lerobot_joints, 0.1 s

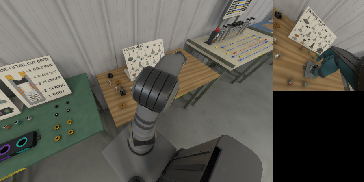R joints 39 -2 -37 117 30 35 -55, 216 -383 261, -2 -4 -100, 73 -68 1, 16, tips 13 20 104, 13 60 106, 5 36 62. Torso joints 548. Base. Camera -9 105 732, 42 -43 -79, -72 -70 0
{"j1.pos": 39.2, "j2.pos": -1.9, "j3.pos": -36.9, "j4.pos": 117.0, "j5.pos": 30.4, "j6.pos": 34.8, "j7.pos": -55.0, "grip.pos": 20, "thumb_x.pos": 12.8, "thumb_y.pos": 19.5, "thumb_z.pos": 104.2, "index_x.pos": 12.9, "index_y.pos": 59.6, "index_z.pos": 105.5, "middle_x.pos": 5.5, "middle_y.pos": 36.2, "middle_z.pos": 62.5, "t1.pos": 547.7, "forward.pos": 0.0, "left.pos": 0.0, "turn_left.pos": 0.0}

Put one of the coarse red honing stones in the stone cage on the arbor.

{"j1.pos": 37.9, "j2.pos": -12.8, "j3.pos": -21.8, "j4.pos": 127.2, "j5.pos": 6.1, "j6.pos": 28.2, "j7.pos": -26.9, "grip.pos": 20, "thumb_x.pos": 12.6, "thumb_y.pos": 19.2, "thumb_z.pos": 104.1, "index_x.pos": 12.3, "index_y.pos": 59.7, "index_z.pos": 105.0, "middle_x.pos": 5.4, "middle_y.pos": 36.0, "middle_z.pos": 62.0, "t1.pos": 547.7, "forward.pos": 0.0, "left.pos": 0.0, "turn_left.pos": 0.0}
